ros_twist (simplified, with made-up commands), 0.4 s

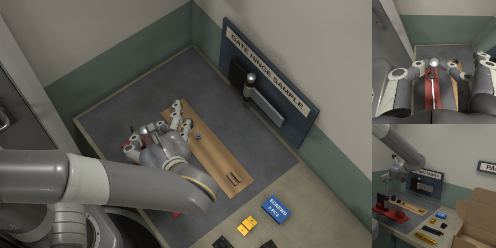R 351 61 237, 12 82 -56, 99 -13 2, 19, tips 0 -22 176, 30 100 175, 0 20 178, -30 108 171. Camera 157 -364 1227, 26 35 -90, 79 -61 -1

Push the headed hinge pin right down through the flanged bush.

twist: {linear: {x: -0.001, y: -0.002, z: -0.046}, angular: {x: 0.02, y: 0.01, z: 0.00}}
gripper: {position: 0.004}
thumb: {thumb_x: 0.000, thumb_y: 0.000, thumb_z: 0.000}
index: {index_x: 0.000, index_y: 0.000, index_z: 0.000}
middle: {middle_x: 0.000, middle_y: 0.000, middle_z: 0.000}
ring: {ring_x: 0.000, ring_y: 0.000, ring_z: 0.000}
